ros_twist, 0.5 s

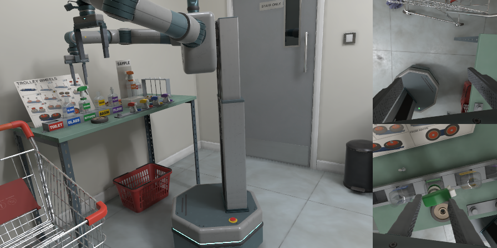R 745 -75 1066, 0 0 -100, -86 -52 0, 52. L 510 329 1217, 0 0 -100, 90 -43 0, 128. Base. Camera 105 1580 1222, 2 -96 -26, -100 0 -8

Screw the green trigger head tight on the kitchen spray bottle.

right_twist: {linear: {x: 0.000, y: -0.002, z: 0.000}, angular: {x: 0.01, y: -0.01, z: 2.16}}
right_gripper: {position: 0.052}
left_twist: {linear: {x: 0.000, y: 0.000, z: 0.000}, angular: {x: 0.00, y: 0.00, z: 0.00}}
left_gripper: {position: 0.128}
cmd_vel: {linear: {x: 0.000, y: 0.000}, angular: {z: 0.000}}
